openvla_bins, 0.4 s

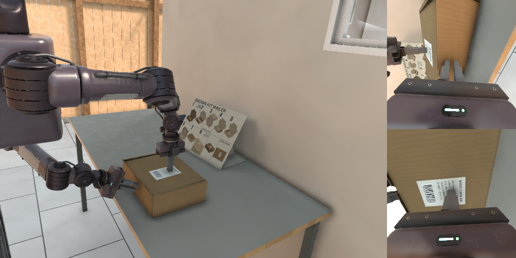R -98 164 1146, -5 94 35, 85 -14 51, 0. L -233 226 1074, 72 32 62, -45 89 6, 10. Base. Camera 1461, 6 -94 -34

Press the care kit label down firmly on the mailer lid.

121 129 123 128 128 128 0 128 128 128 128 128 128 23 128 128 128
